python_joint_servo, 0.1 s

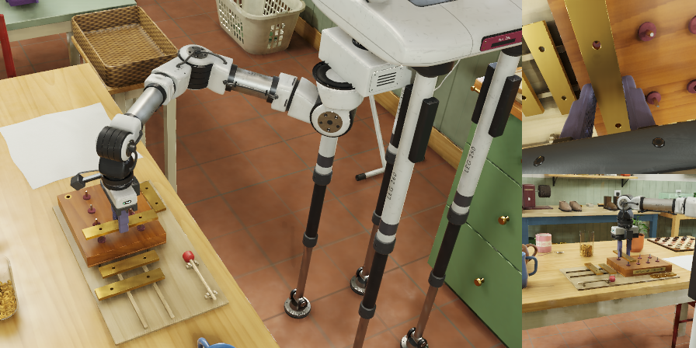R joints 43 101 -91 88 -80 90 44, 804 9 84, 0 -1 -100, 1 -100 1, 30. Torso joints 519. Camera 1137 1140 1182, -41 -66 -63, -88 47 7
arm.servo_j([0.753, 1.755, -1.588, 1.533, -1.398, 1.568, 0.768])
arm.gripper.move(0.030)
torso.move(0.519)

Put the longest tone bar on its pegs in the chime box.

arm.servo_j([0.754, 1.754, -1.586, 1.534, -1.397, 1.566, 0.767])
arm.gripper.move(0.020)
